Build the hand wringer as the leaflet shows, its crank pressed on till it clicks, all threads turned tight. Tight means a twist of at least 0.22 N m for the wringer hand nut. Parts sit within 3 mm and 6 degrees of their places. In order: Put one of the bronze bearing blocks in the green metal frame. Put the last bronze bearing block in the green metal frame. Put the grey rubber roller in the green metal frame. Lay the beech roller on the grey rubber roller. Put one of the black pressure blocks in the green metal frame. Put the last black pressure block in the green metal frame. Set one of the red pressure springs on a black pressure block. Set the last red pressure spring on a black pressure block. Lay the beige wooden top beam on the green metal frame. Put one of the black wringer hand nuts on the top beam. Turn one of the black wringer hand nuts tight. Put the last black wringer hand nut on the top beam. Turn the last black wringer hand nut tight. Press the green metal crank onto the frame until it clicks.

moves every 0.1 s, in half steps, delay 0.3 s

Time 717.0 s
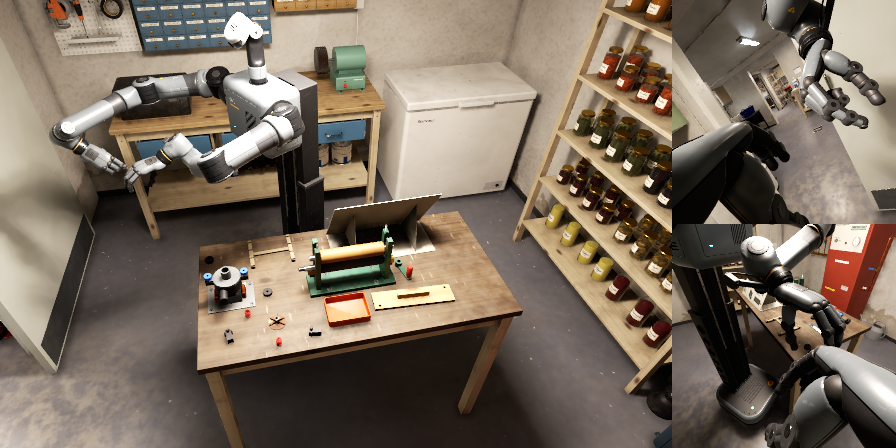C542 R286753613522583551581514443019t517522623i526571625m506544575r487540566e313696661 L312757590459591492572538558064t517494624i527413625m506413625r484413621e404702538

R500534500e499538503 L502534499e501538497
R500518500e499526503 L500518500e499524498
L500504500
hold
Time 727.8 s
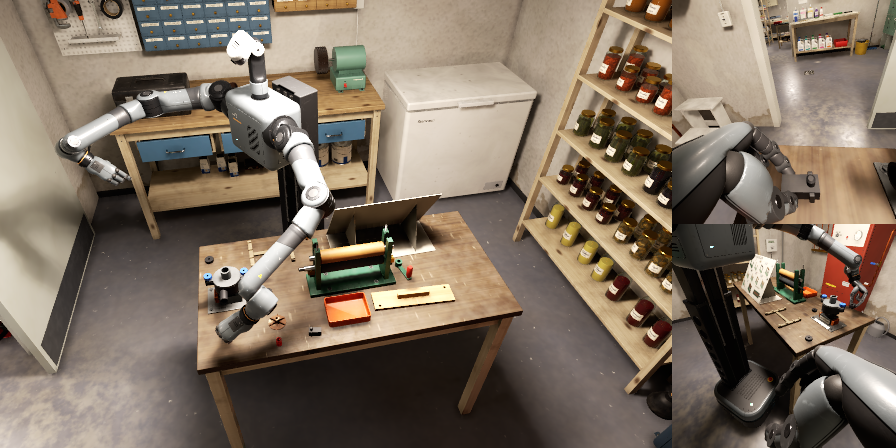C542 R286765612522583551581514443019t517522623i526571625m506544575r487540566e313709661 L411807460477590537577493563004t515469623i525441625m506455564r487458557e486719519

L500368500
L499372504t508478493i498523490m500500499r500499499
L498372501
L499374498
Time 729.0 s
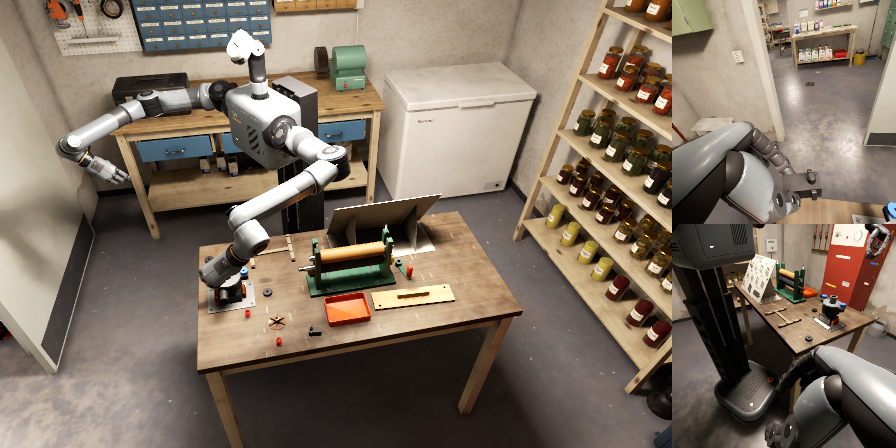C542 R286765613522583551581514443019t517522623i526571625m506544575r487540566e313709661 L411741460477590537577494563005t517470624i525441625m506455563r486457556e497689526

hold
hold
B500500502
B500500507
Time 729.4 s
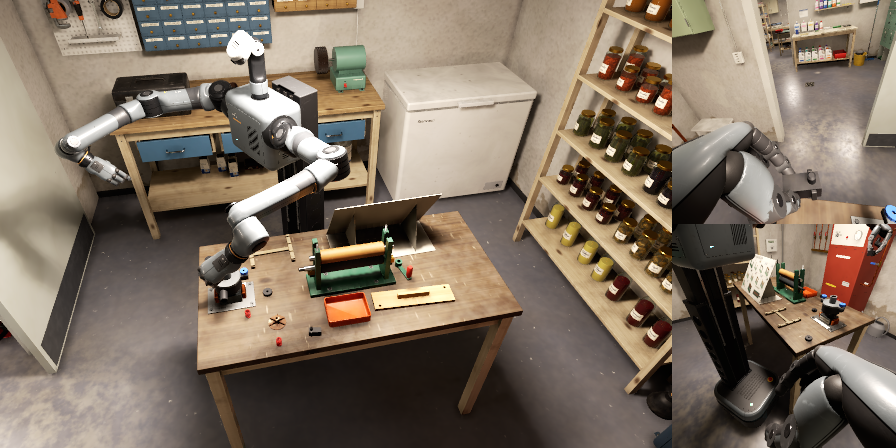C542 R286765612522583551581514443019t517522623i526571625m506544575r487540566e313709661 L411740460477590538577493563005t517470624i525441625m506455563r486457556e497688526

B500500515
B500500524
R503498497 L504500499 B500500532
L506500500 B500500540
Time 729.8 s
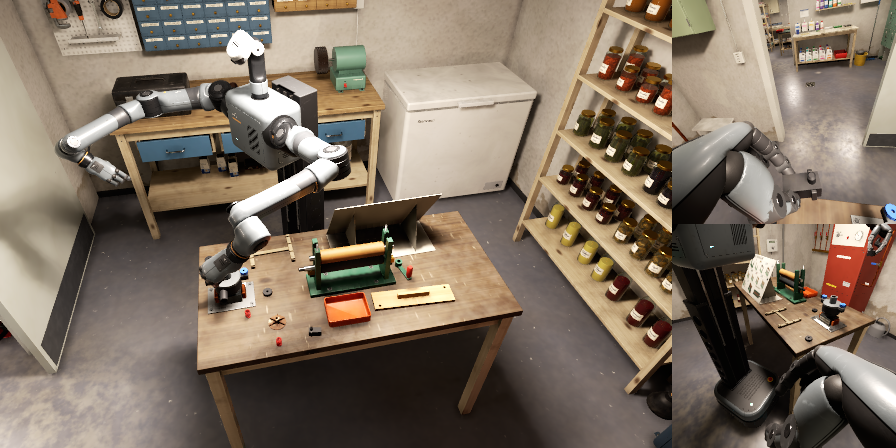C542 R286766611522583551581513444019t517522623i526571625m506544575r487540566e313709661 L413740460477590537577493564005t517470624i525441625m506455563r486457556e498688526

B500500546
B500500552
L502500499 B500500557
R500500500 Lt505477492 B500500563
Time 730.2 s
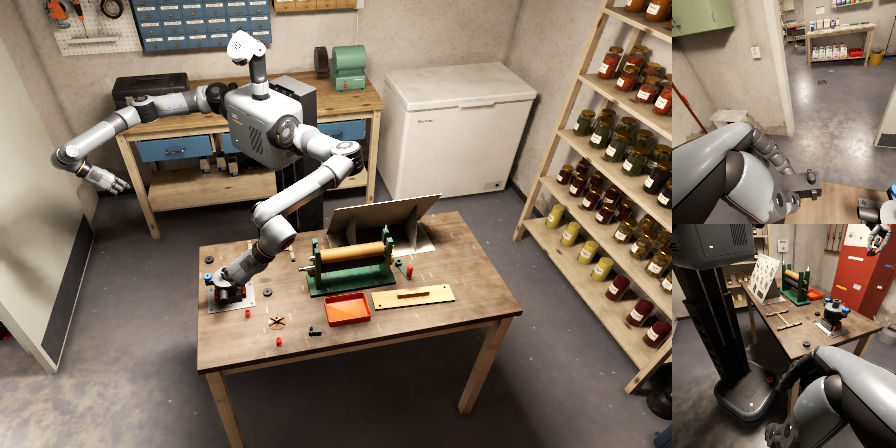C542 R290765595517583553587513452019t517522623i526571625m506544575r487540566e312709649 L432740458473590535570493571005t517470624i525441625m506455563r486457556e508688532

R501500497 B500500569
B500500574
L503498501 B500500578
B500500580
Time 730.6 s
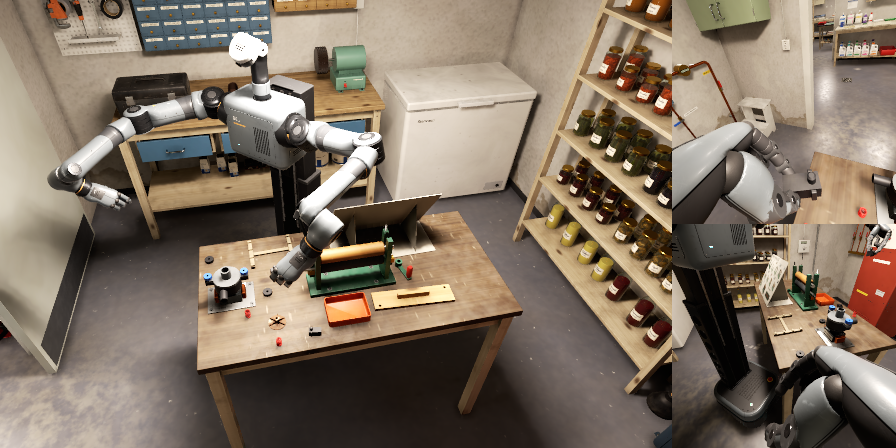C542 R300766570507583555594513468019t517522623i526571625m506544575r487540566e312709628 L464740460468590530556493582005t517470624i525441625m506455563r486457556e525688545

B500500582
L501500502 B500500584
L501500502500498500500 B500500586
B500500586
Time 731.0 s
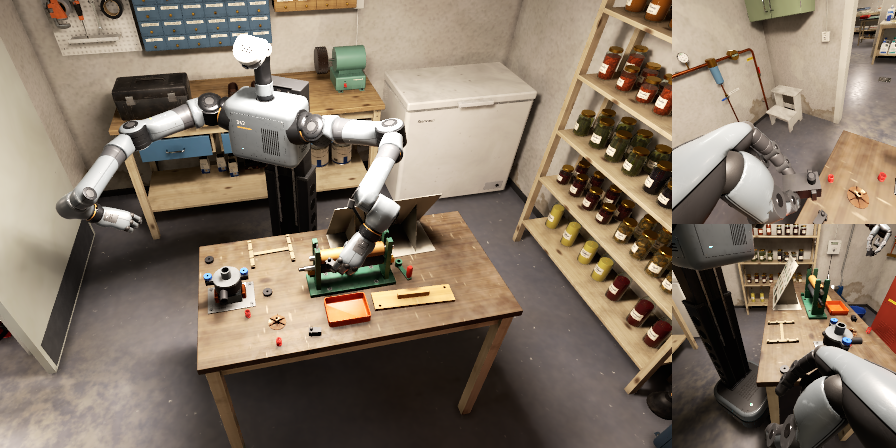C542 R320765540494583556599514490019t517522623i526571625m506544575r487540566e318709600 L505740470462590521536493593005t517470623i525441625m506455563r486457556e545688567

B500500585
B500500583
B500500581
B500500579
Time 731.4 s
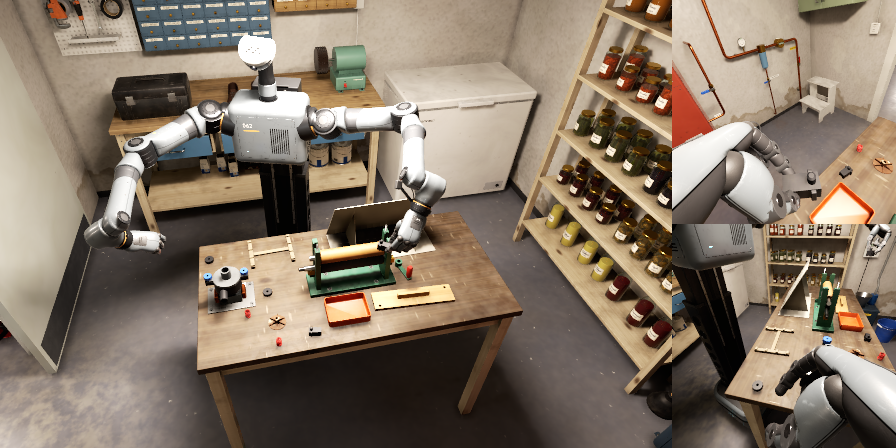C542 R350766513480583552598514516019t517522623i526571625m506544575r487540566e332709571 L546740493457590511511493599005t517470623i525441625m506455563r486457556e560688596

B500500575
B500500570
B500500565
B500500560
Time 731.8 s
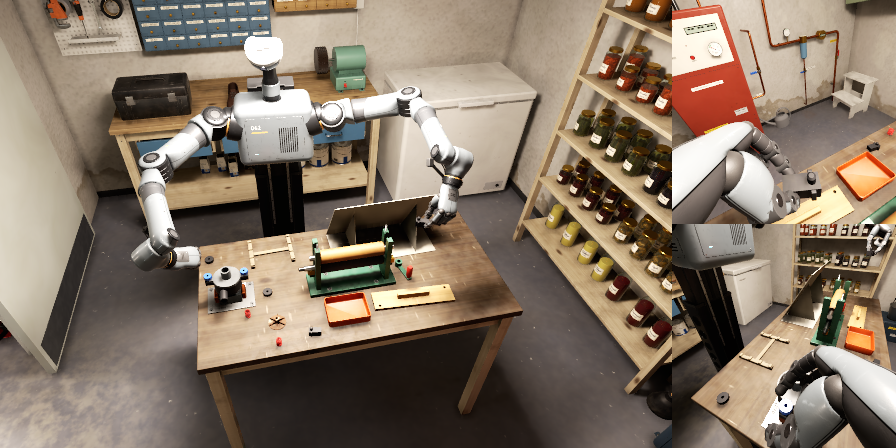C542 R382765496468583546591514538019t517522623i526571625m506544575r487540566e352709547 L578740523456590500487493599005t517470623i525441625m506455563r486457556e567688627

L497498499 B500500553
R496500501 B500500546
L497498499500502500500 B500500540
B500500533
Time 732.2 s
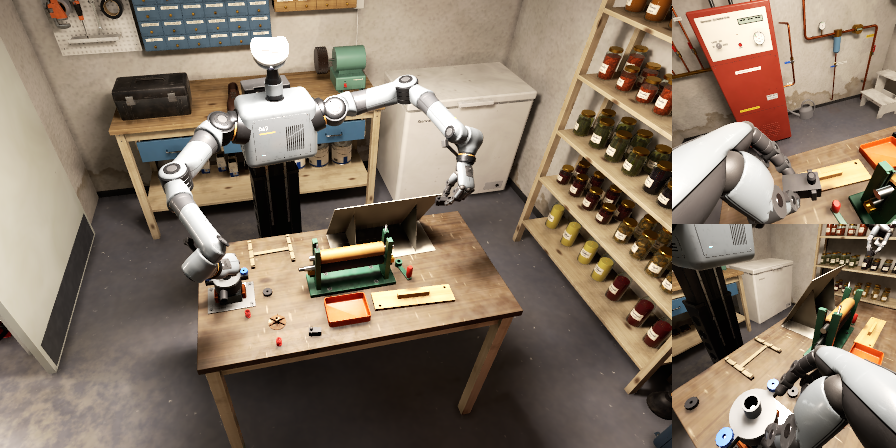C542 R411765488460583539582514555019t517522623i526571625m506544575r487540566e373709532 L598740552457590492468493595005t517470623i525441625m506455563r486457556e567688653

L497500499 B500500525
B500500517
R496500499 L497500497 B500500510
hold
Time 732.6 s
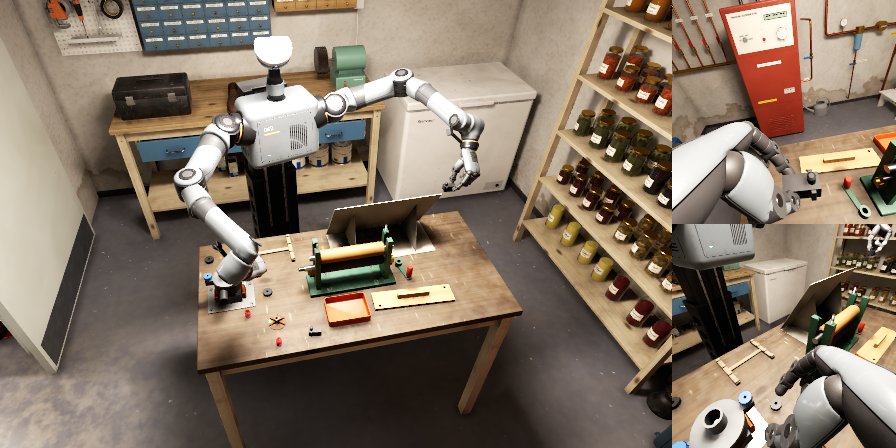C542 R428765486456583534576514564019t517522623i526571625m506544575r487540566e386709525 L607740570458590487458493591005t517470623i525441625m506455563r486457556e565688668

hold
hold
hold
hold
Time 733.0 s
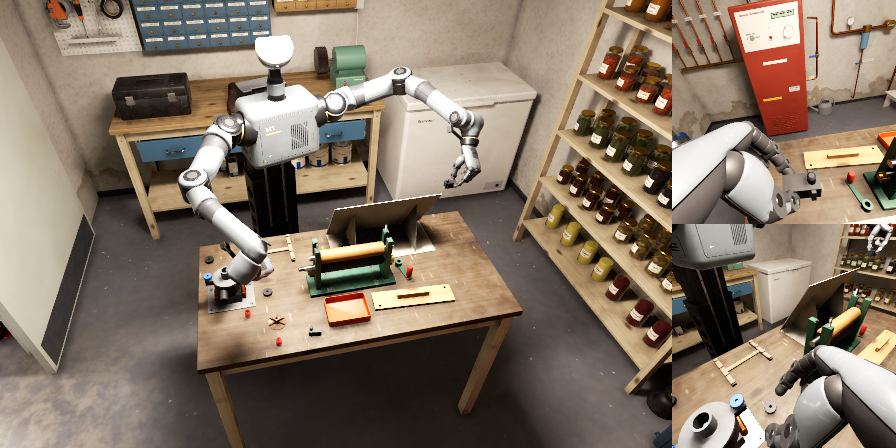C542 R432765486455583533574514566019t517522623i526571625m506544575r487540566e390709523 L609740574458590486456493590005t517470623i525441625m506455563r486457556e564688673

L458508472
L414516443500498500500
L393520429
L393520429498496501500
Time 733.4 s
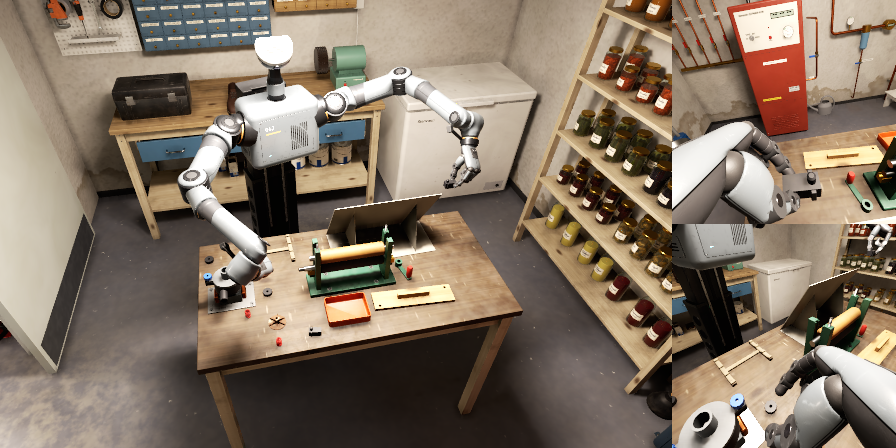C542 R432765486455583533574514566019t517522623i526571625m506544575r487540566e390709523 L608740573458590486456493589005t517470623i525441625m506455563r486457556e564688672

L395520431
L398522432498498501500
L398522434498498501500
L398522432499496503500
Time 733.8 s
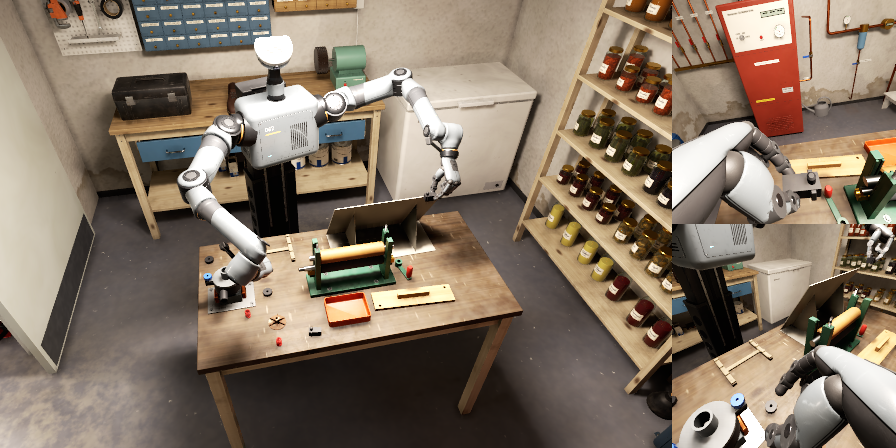C542 R431766486455583533574514566019t517522623i526571625m506544575r487540566e390709523 L586745558458590485454493589005t517470623i525441625m506455563r486457556e564689672

L402522432e515538452
L412526442498496501500e511536454
L443536463
L476544485
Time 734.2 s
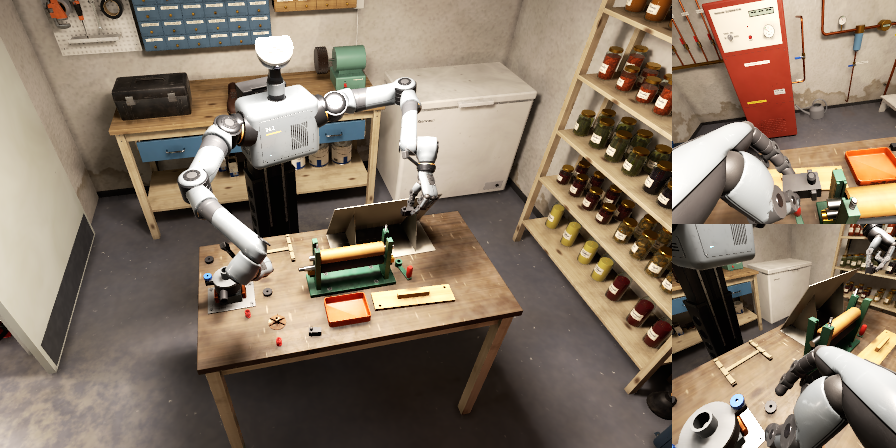C542 R432765486455583533574514566019t517522623i526571625m506544575r487540566e390709523 L564749544458589484453493588005t517470623i525441625m506455563r486457556e567696665

L497530497498500501500
hold
L501500502
hold
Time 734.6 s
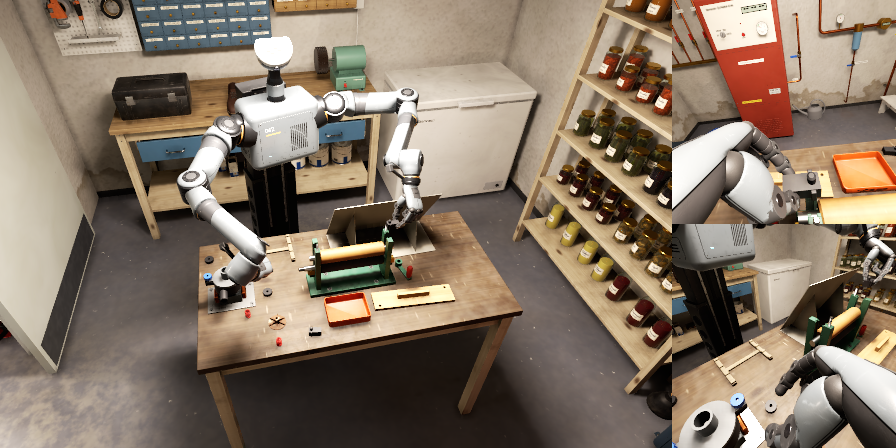C542 R431765486455583533574514566019t517522623i526571625m506544575r487540566e390709523 L554757536458589483452493587005t517470623i525441625m506455563r486457556e569703657

L498502501
L500512500502500499500
L501524502504502501500
L499532503507502502500
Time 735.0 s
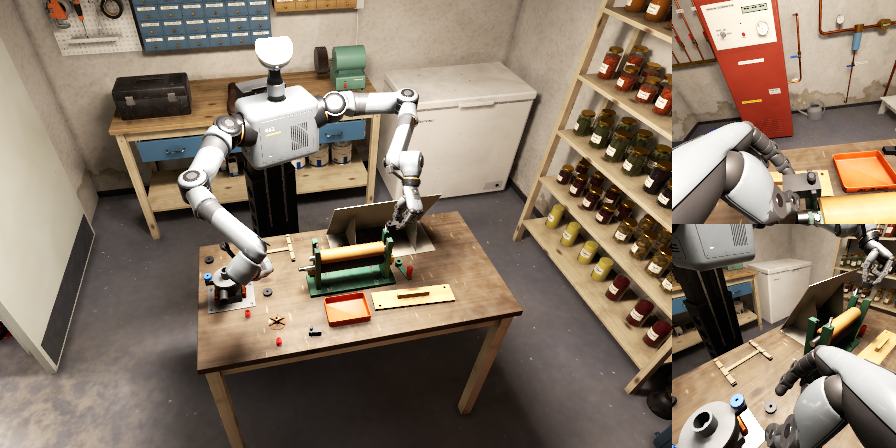C542 R432765486455583533574514566019t517522623i526571625m506544575r487540566e390709523 L554758537458589483452494587005t517470623i525441625m506455563r486457556e569703657

L498530501506500500500
L498518501
hold
hold
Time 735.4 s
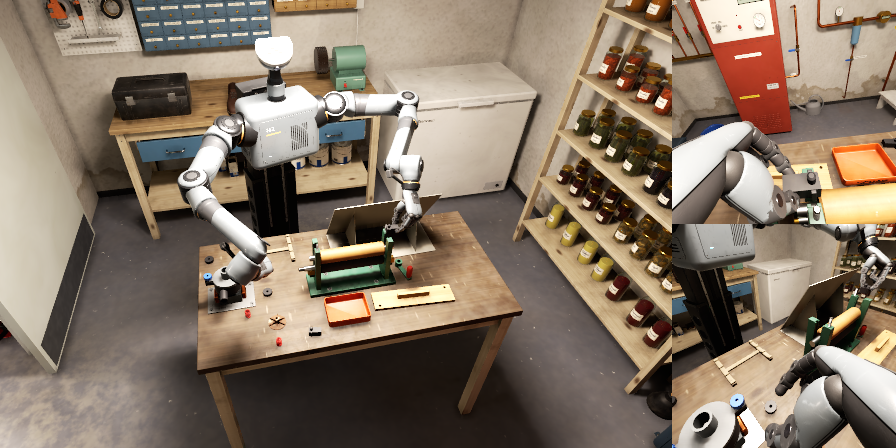C542 R432765486455583533574514566019t517522623i526571625m506544575r487540566e390709523 L554763537457589487453490588005t517470623i525441625m506455563r486457556e569705656

hold
hold
hold
L502500499
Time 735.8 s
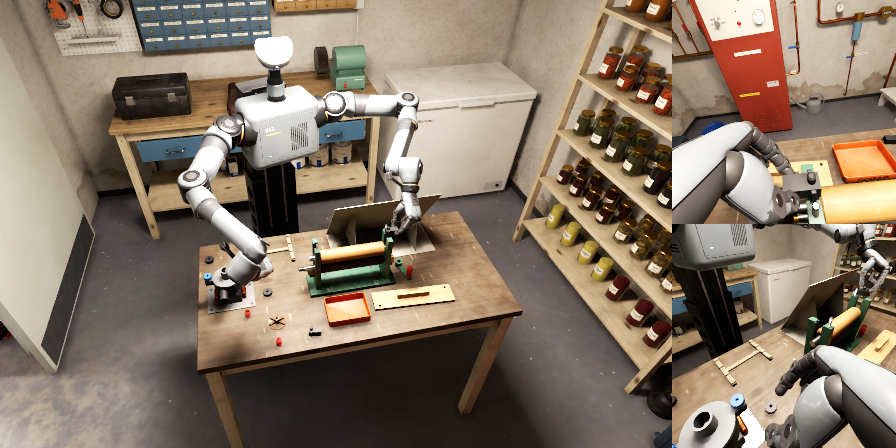C542 R432765486455583533574514566019t517522623i526571625m506544575r487540566e390709523 L553764537458590487453490587005t517470623i525441625m506455563r486457556e569706655

hold
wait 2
L500506500501500502500
L498512501
L498516501
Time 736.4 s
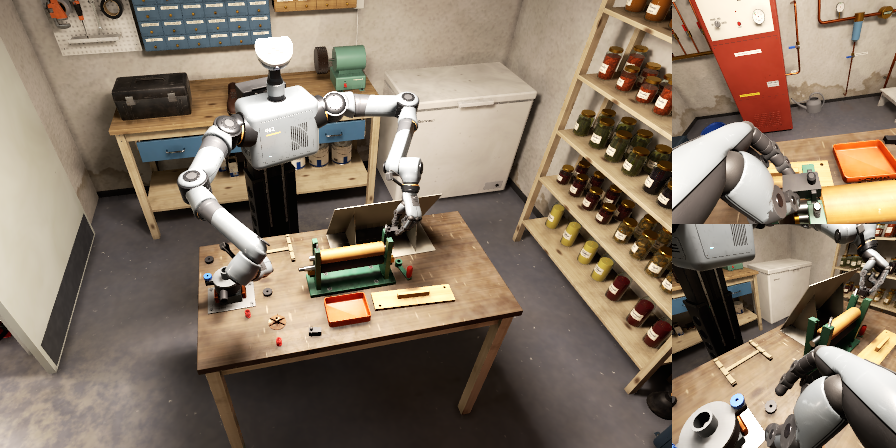C542 R432765486455583533574514566019t517522623i526571625m506544575r487540566e390709523 L554764537458590487453490587005t517470623i525441625m506455563r486457556e569706655

L500516500
L500510500
hold
hold
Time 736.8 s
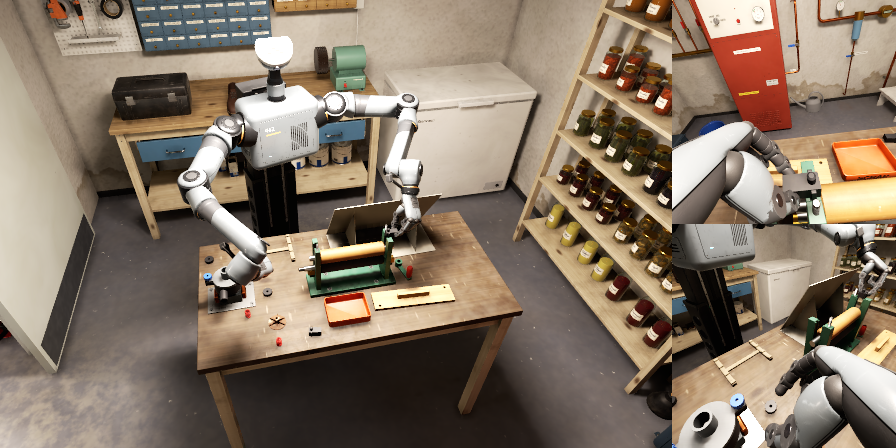C542 R432765486455583533574514566019t517522623i526571625m506544575r487540566e390709523 L553767537457589487453490587005t517470623i525441625m506455563r486457556e569707655

L500524500
L500548500
L500550500
L502536499
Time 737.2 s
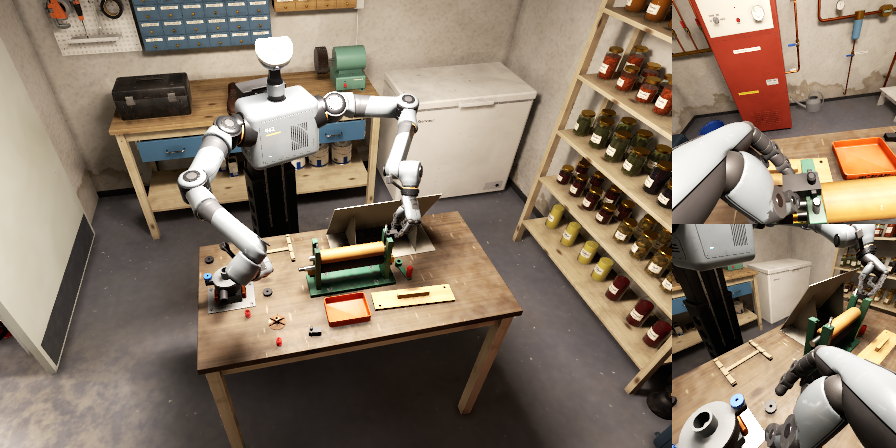C542 R432765486455583533574514566019t517522623i526571625m506544575r487540566e390709523 L554768537457589487453490587005t517470623i525441625m506455563r486457556e569708655

L501528502
L499522503
L498512501
hold
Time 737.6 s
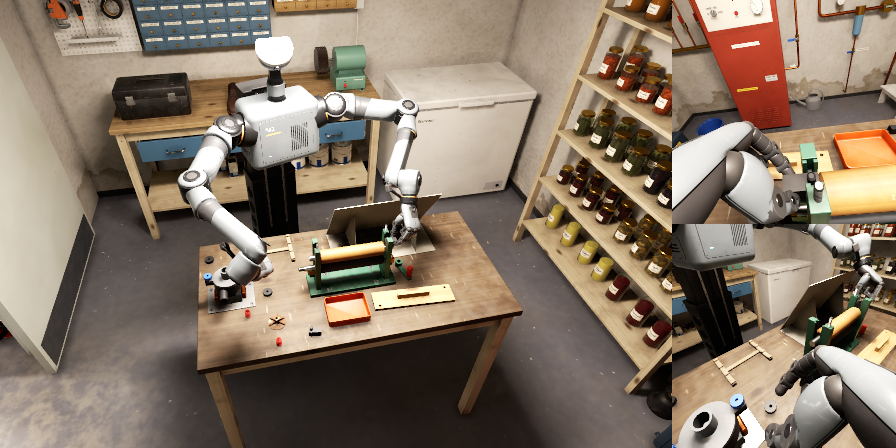C542 R432765486455583533574514566019t517522623i526571625m506544575r487540566e390709523 L554778537457589487453489587005t517470623i525441625m506455563r486457556e569713653

Lt504477492i498522490
hold
Lt503482494i498517493
L501504502t502494499i500506498
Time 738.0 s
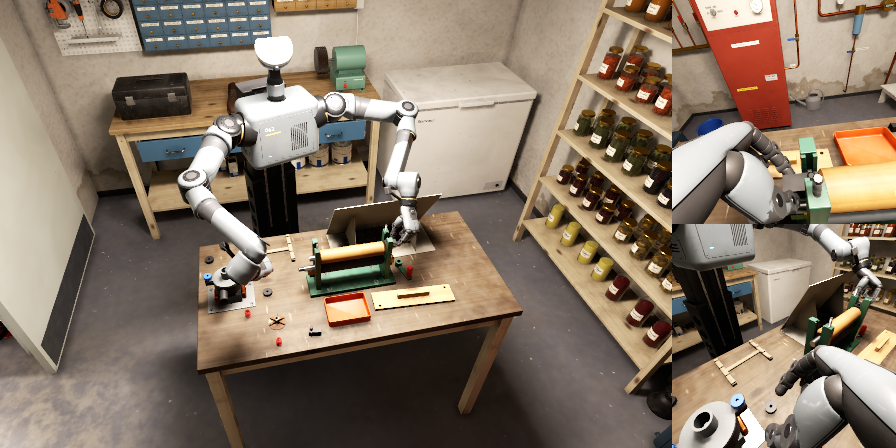C542 R432765486455583533574514566019t517522623i526571625m506544575r487540566e390709523 L553780537457589487453490587005t517470623i525441625m506455563r486457556e569714653

Lt501501500i500499500
Lt501501500i500499500
Lt500502500i500499500
Lt500502500i500498500
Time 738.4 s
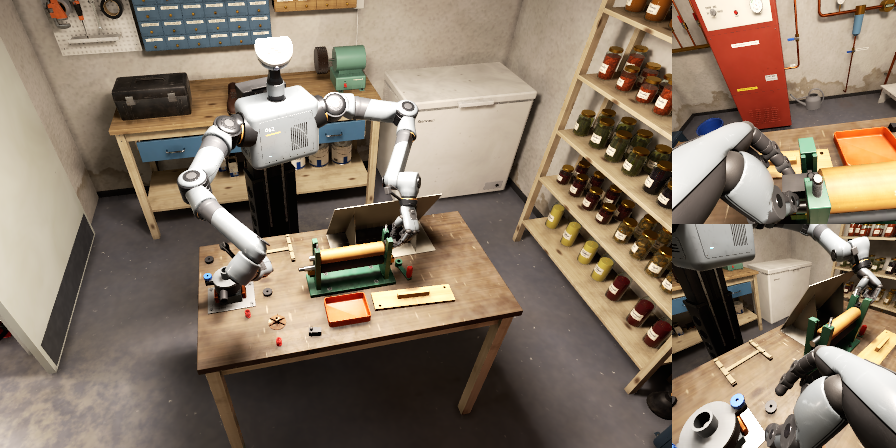C542 R432765486455583533574514566019t517522623i526571625m506544575r487540566e390709523 L553780537457589487453490587006t516471624i525440625m506455563r486457556e569714653

Lt500505500i500494500m500500502r500501502
Lt500508500i501489500m500500506r500501505
Lt500505500i501492500m500502507r500501505
Lm500501507r500501505
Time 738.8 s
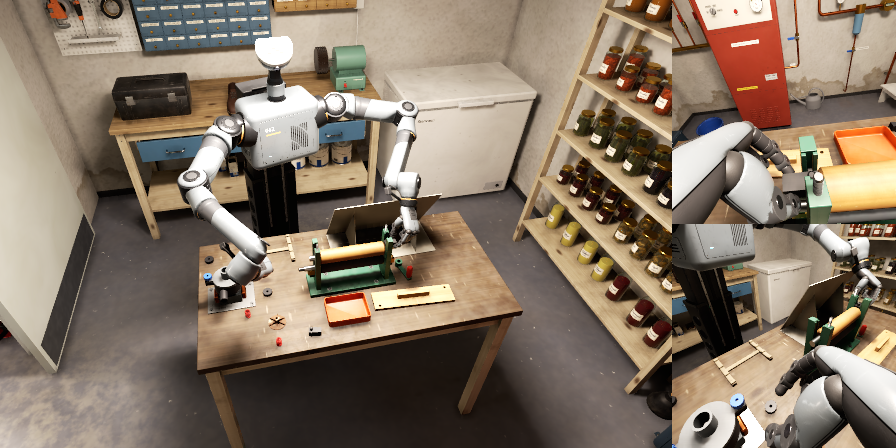C542 R432765486455583533574514566019t517522623i526571625m506544575r487540566e390710523 L554780537457589487453490587010t517473624i525438625m506455563r486457556e569714653

Lm500500506r500501505
Lr500501505
L502496499
L510474503m500500501
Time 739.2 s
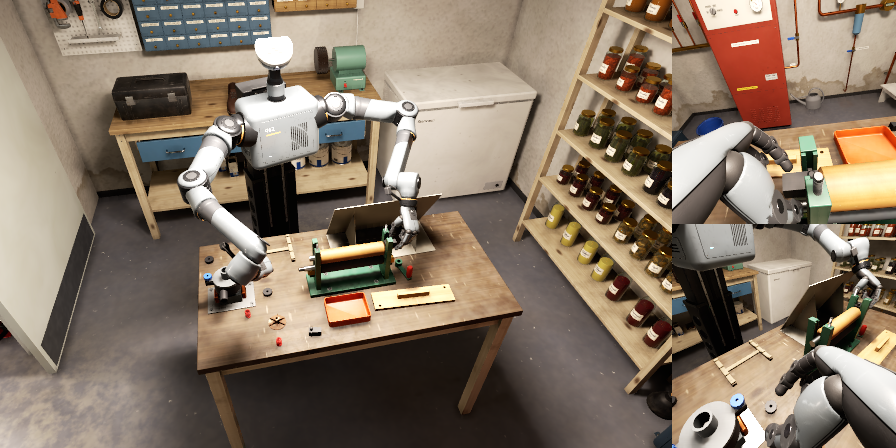C542 R432765486455583533574514566019t517522623i526571625m506544575r487540566e390709523 L554780537457589487453490587019t517479624i526429625m506457571r487459562e569714653

L517450505
L519440506
L519442506e501460510
L514464504
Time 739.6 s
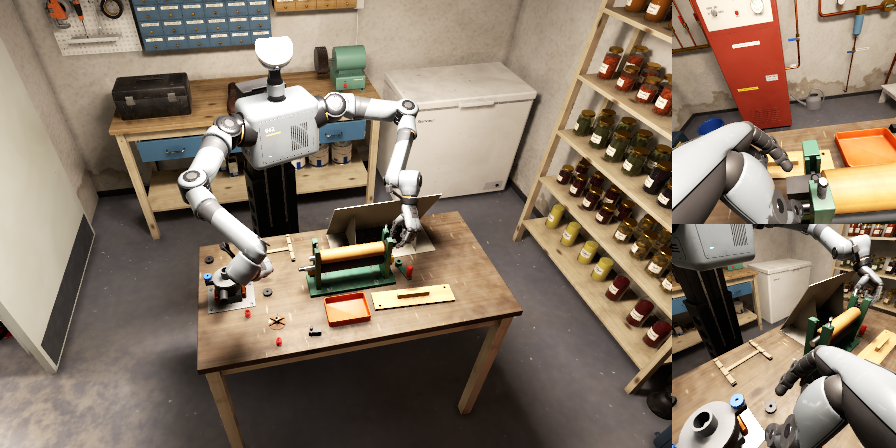C542 R432765486455583533574514566019t517522623i526571625m506544575r487540566e390709523 L555777537457589487453490587020t517479624i526429625m506456574r487459566e569713654

hold
hold
hold
R513488495492516513500t500498501i500502500 L491472475481496494500
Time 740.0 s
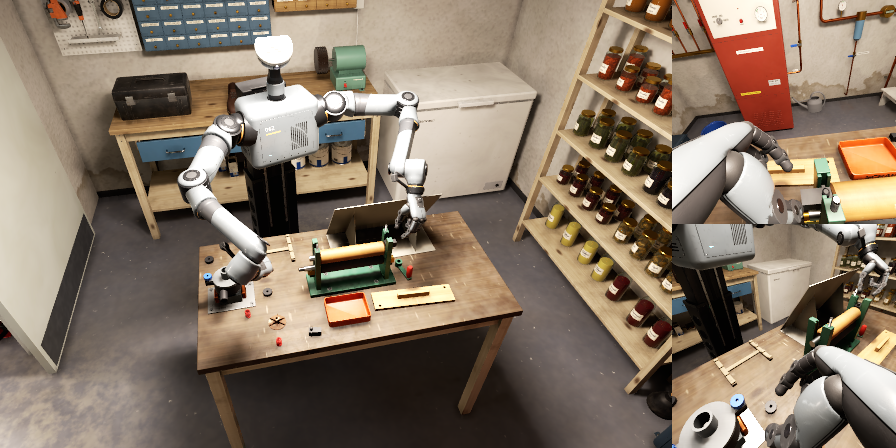C542 R432765486455583533574514566019t517522623i526571625m506544575r487540566e390709523 L558767538457589487453490587020t517479624i526429625m506456574r487459566e569706656

R525476491482532527500 L487444451461490486500
R530470489478540533500t500498500 L501428460455482486500
R531470491477540531500 L526424483454476489500
R531472491477540531500 L551428507456470490500
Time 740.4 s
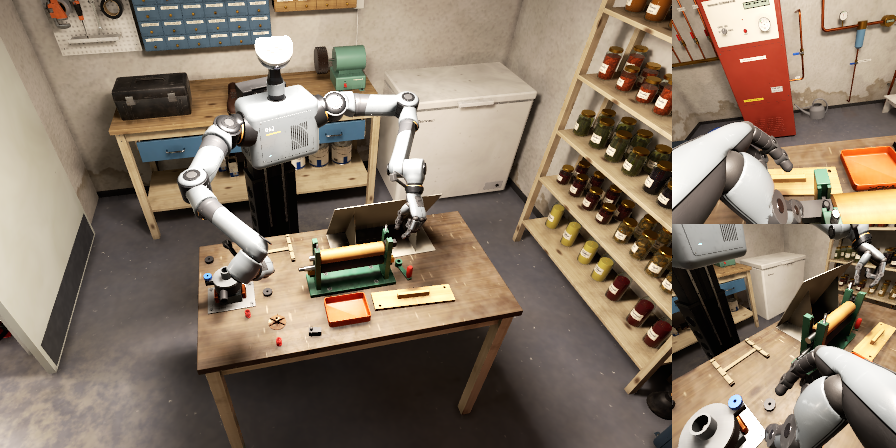C542 R433764485452581534578521559021t517521624i526572625m506544575r487540566e390708523 L558763534460589478451499587020t517479624i526429625m506456575r487459566e569706656

R530472489479540531500 L569434527463466490500
R531474487478542529500 L578440543468464492500
R531478487477544525500 L580448553471464491500
R531482487476546521500e504474501 L579456561475464490500
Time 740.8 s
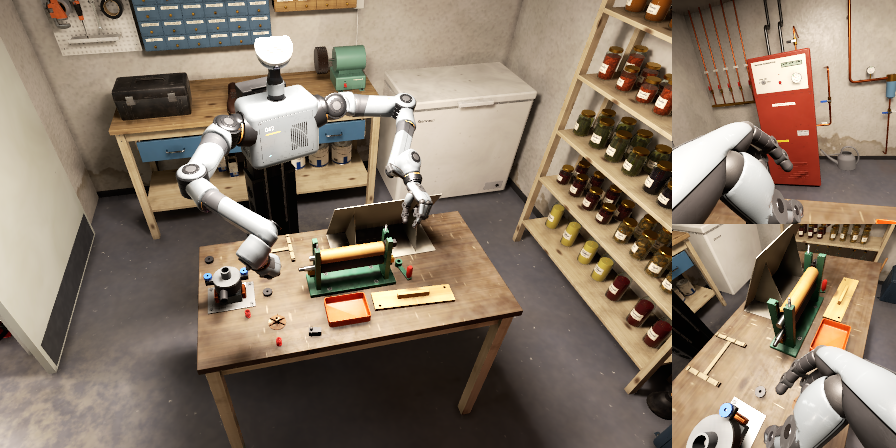C542 R439758483444574536582549529022t517519623i526573625m506544575r487540566e390703523 L565748531476580445437530572020t517479624i526429625m506456575r487459566e568711663

R530484488474546517500 L577460568480464490500
R530486488473546514500 L575464575482466490500
R530488488474548511500 L575470580483466489500
R530490488473548507500 L573472582486466490500
